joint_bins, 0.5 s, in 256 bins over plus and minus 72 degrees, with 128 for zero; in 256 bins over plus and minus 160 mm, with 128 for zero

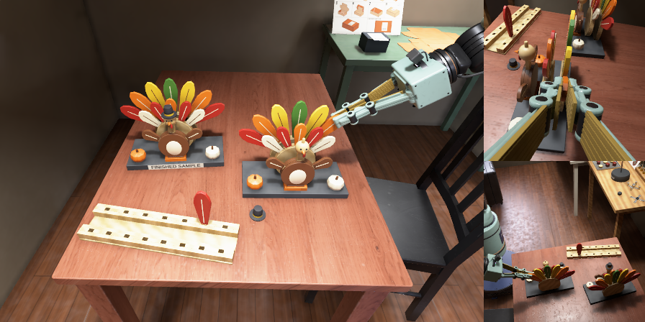R joints 87 36 116 73 59 -147, 340 -668 198, 82 2 -57, 2 -100 0, 6. Torso joints 6. Base. Camera 608 4 616, 0 -76 -65, -100 -1 2

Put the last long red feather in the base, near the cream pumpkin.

128 128 128 127 128 129 38 128 128 128 128
